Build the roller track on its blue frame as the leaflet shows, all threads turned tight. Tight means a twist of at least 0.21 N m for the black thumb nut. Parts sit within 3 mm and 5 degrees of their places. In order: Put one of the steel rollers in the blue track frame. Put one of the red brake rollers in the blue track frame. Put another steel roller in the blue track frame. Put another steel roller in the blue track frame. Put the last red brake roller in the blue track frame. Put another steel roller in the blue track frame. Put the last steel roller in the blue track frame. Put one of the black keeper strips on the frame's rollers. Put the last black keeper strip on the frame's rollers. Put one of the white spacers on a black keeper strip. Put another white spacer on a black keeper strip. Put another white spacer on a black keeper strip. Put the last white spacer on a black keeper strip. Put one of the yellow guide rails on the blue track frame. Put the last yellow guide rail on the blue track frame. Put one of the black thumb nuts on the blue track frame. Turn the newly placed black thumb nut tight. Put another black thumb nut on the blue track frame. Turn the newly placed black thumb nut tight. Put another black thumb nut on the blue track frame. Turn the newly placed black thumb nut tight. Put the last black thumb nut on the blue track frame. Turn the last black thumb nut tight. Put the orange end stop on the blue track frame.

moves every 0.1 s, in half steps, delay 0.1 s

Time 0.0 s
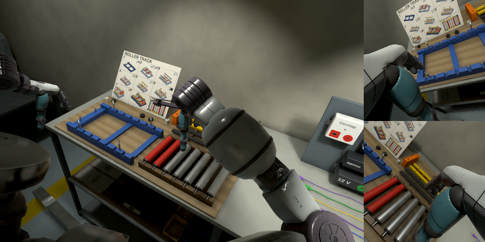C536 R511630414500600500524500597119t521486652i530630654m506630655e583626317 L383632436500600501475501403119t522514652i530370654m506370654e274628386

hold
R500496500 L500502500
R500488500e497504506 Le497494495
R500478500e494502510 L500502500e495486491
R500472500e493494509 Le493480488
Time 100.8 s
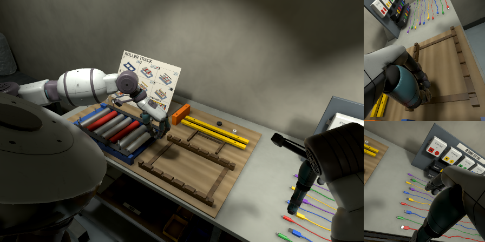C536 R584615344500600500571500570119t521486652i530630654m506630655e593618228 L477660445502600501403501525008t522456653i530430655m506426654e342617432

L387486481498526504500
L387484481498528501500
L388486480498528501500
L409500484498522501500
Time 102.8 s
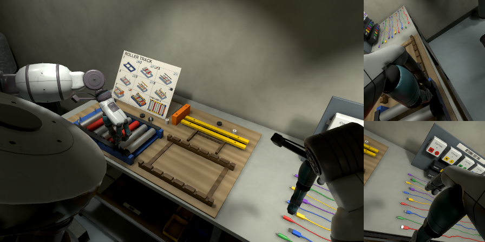C536 R584615344500600500571500570119t521486652i530630654m506630655e593618228 L440662438499600499415500553008t522456653i530430655m506426654e318600413

L500552500
L500548500t502487496i500509497m500505498
L500534500t501496499i500503499m500501499
L500516500t500501500i500499500m500499500
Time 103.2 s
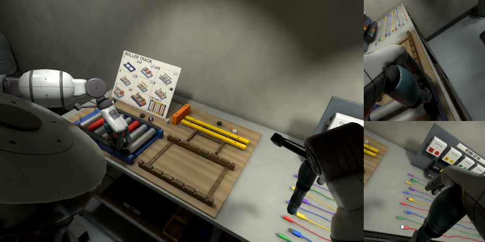C536 R584615344500600500571500570119t521486652i530630654m506630655e593618228 L440672438499600499415500553008t522456653i530430655m505426654e318601414

L499506498
Li500499500m500499500
L500498500t500501500m500499500
L501490502t500503500i500497500m500497500
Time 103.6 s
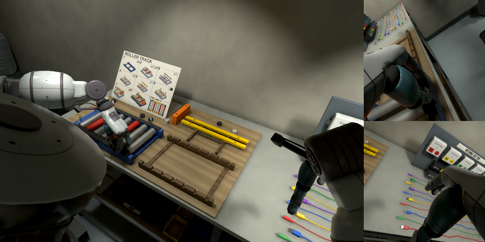C536 R584615344500600500571500570119t521486652i530630654m506630655e593618228 L440673438499600499415500553012t522458654i530428655m505424654e318601414

L500460500t500507500i499491499m500493500e499504498
L498430504500498500500t500501500i499495499m500498500
L488412519500490500500t500502500i500496500m501497500
L474420538498482501500t500501500i500498500m501498500
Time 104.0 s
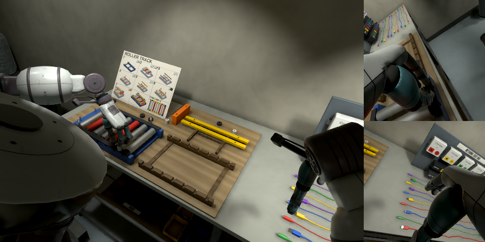C536 R584616344500600500571500570119t521486652i530630654m506630655e593618228 L440663439499600499415500552021t522462654i529422654m505420654e317601413

L460452563498472501500m500499500
L453488578500464500500
L446510585500460500500m500502500
L446514585502460499500
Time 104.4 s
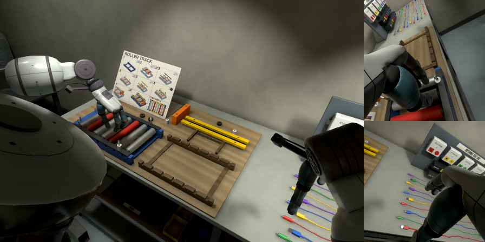C536 R584615344500600500571500570119t521486652i530630654m506630655e593618228 L431655452499600498406500533024t521464654i530420655m506419654e313597408

L446514585503458501500
L447516584503458501500e487490482
L446516585501460502500
L447516587502460499500
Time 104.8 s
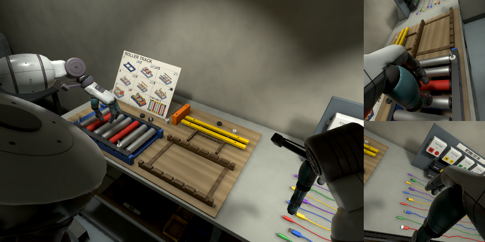C536 R584615343500600500571500570119t521486652i530630654m506630655e593618228 L421658469500600498400500505023t521464654i530420655m506420654e310593404

L446516585503460501500
L447516584503460501500
L447514584503460501500
L446516585503460501500
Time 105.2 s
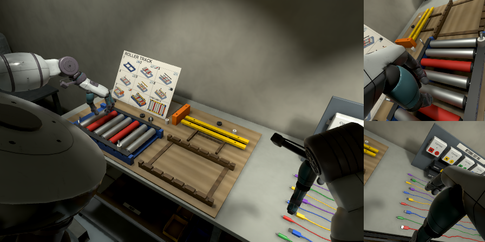C536 R584615344500600500571500570119t521486652i530630654m506630655e593618228 L410661487500600498403500477023t521464654i530420655m506420654e309591402

L447516587503460501500
L448516586503460501500
L450516585501458502500
L453514586503458501500
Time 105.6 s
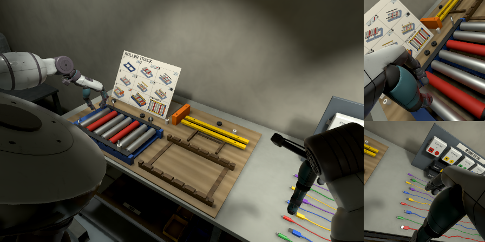C536 R584615344500600500571500570119t521486652i530630654m506630655e593618228 L399664504501600498413500450023t521464654i530420655m506420654e310591403

L460516590503460501500
L469516594504460502500
L483518598502460503500
L495516603503460501500
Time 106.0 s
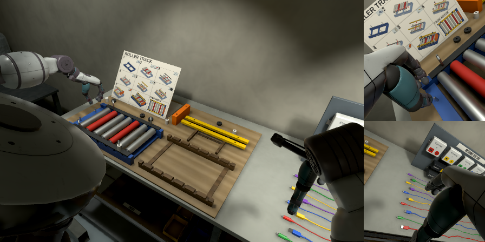C536 R584615343500600500571500570119t521486652i530630654m506630655e593618228 L391667523501600498431499428023t521464654i530420655m506420654e314594409

L508516609503460501500
L517516613504458502500
L524520613502458503500
L525526606504462502500e587570565
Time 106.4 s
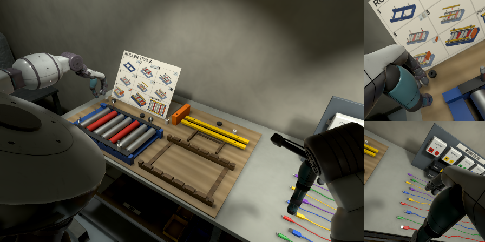C536 R584615344500600500571500570119t521486652i530630654m506630655e593618228 L392670545501600498454499411023t521464654i530420655m506420654e325607420

L520542578504472502500e571552546
L513550546504484502500e546534527
L504540519e520518511
L500518504504498502500
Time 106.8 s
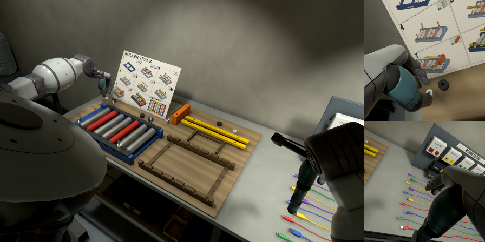C536 R584615344500600500571500570119t521486652i530630654m506630655e593617228 L395678559501600499470499405023t521464654i530420655m506420654e339619430

hold
hold
hold
hold
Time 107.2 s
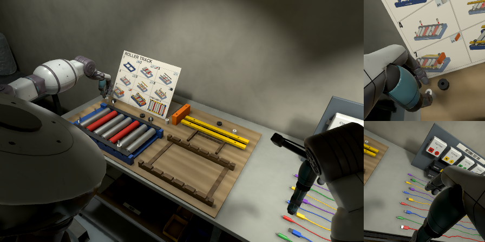C536 R584615343500600500571500570119t521486652i530630654m506630655e593618228 L396679559500600500470500405023t521464654i530420655m506420654e340619430

L500516500
L502532499
L503540498
L503534501t500497500i500501500m500501500
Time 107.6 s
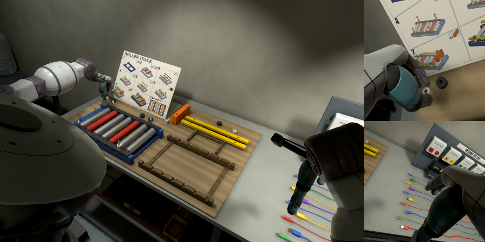C536 R584615343500600500571500570119t521486652i530630654m506630655e593618228 L396683559500600500470500405023t521464654i530420655m506420654e340620430

L500524500t500494500i500505500m500505500
L500514500
Lt500494500i500505500m500505500
Lt500495500i500505500m500505500
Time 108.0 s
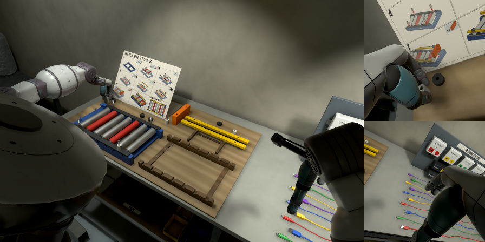C536 R584615344500600500571500570119t521486652i530630654m506630655e593618228 L396688559500600500470500405014t522458654i530424655m506424654e340621430

L502500499t500500499i500505500m500502500
Lt500494498i500504499m500501499
L500502500t501486495i500507497m500502498
L500500500t501483495i500507497m500503498
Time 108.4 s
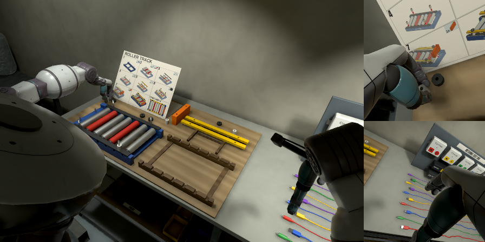C536 R584615344500600500571500570119t521486652i530630654m506630655e593618228 L396688559500600500470500405010t521458653i530427655m506426654e340621430

L500494500t501488496i500506497
L500482500i500507498
L501456495500504500500
L508436486500508500500
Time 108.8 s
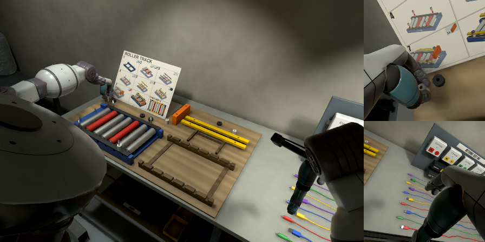C536 R584615344500600500571500570119t521486652i530630654m506630655e593618228 L396685559500600500470500405008t521455652i530426655m506426654e340621430

L517432465500520500500
L528442444500532500500
L533452434499538498500t502489497i499509497m500505499
L535458433497538499500t502487496i499510496m501505498
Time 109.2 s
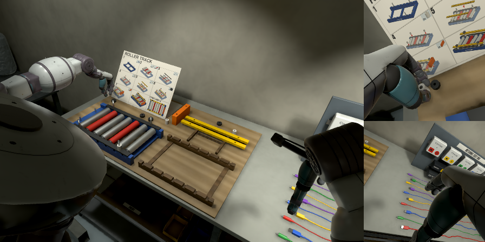C536 R584615344500600500571500570119t521486652i530630654m506630655e593618228 L400673551500600501455501411008t521455652i530427655m506426654e335616427

L533462434497540499500t502485496i499511496m501506498
L535464433497540499500t502484495
L535462433499540498500
L535462433499540498500
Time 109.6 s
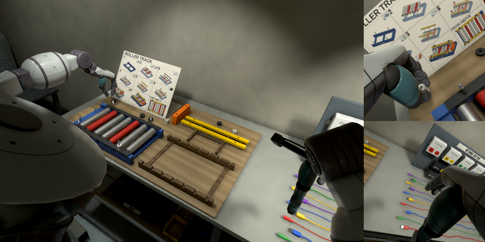C536 R584615344500600500571500570119t521486652i530630654m506630655e593618228 L407665537500600501433500426008t521455653i530427654m506427654e329610423

L533462434497540499500
L532468435497538499500
L527486447497530499500
L522504462497522499500
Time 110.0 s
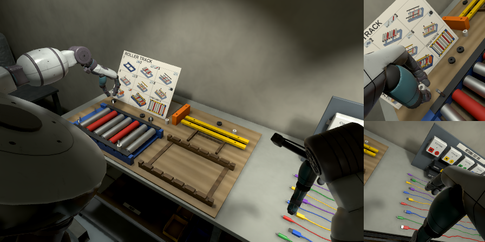C536 R584615344500600500571500570119t521486652i530630654m506630655e593618228 L414657524500600501415500447008t521455653i530427654m506427654e325606420

L512510481497512499500
L504506495
L500502500
hold
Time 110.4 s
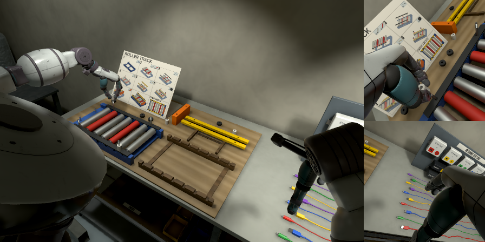C536 R584615344500600500571500570119t521486652i530630654m506630655e593618228 L416659520500600500412500453008t521455653i530427654m506427654e325606420

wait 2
L496504498504502495500
L494508497507502491500
L494514497
L496518498
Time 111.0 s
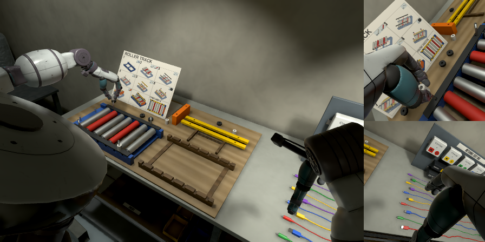C536 R584616344500600500571500570119t521486652i530630654m506630655e593618228 L415659520503600502411504454008t521455653i530427654m506427654e323604418

L500514500
hold
hold
hold
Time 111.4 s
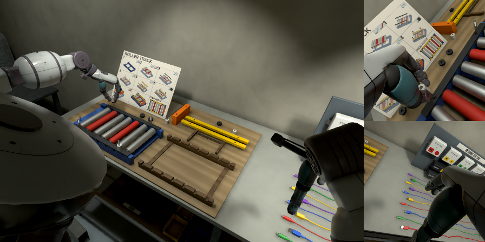C536 R584616344500600500571500570119t521486652i530630654m506630655e593618228 L415662520504600503411505454008t521455653i530427654m506427654e322604418

hold
hold
L500520500
L500540500502498499500
